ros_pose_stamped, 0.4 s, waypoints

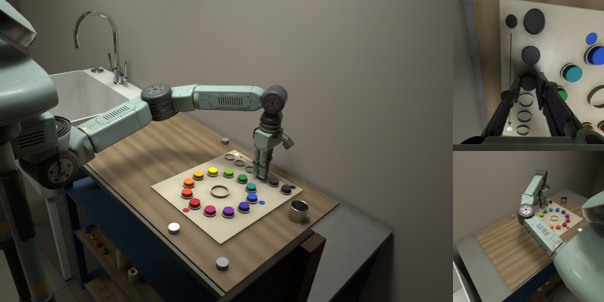R 774 -289 48, -1 0 -100, -100 -9 1, 28. Base. Camera -28 -850 678, 64 58 -51, 71 -70 9
pose: {position: {x: 0.7742, y: -0.2894, z: 0.0479}, orientation: {x: 0.738, y: -0.674, z: -0.001, w: 0.004}}
gripper: {position: 0.0280}
base: {forward: 0.0000, left: 0.0000, turn_left: 0.000}

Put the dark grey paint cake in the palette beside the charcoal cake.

pose: {position: {x: 0.7756, y: -0.2880, z: 0.0439}, orientation: {x: 0.738, y: -0.674, z: -0.001, w: 0.004}}
gripper: {position: 0.0214}
base: {forward: 0.0001, left: -0.0004, turn_left: 0.000}
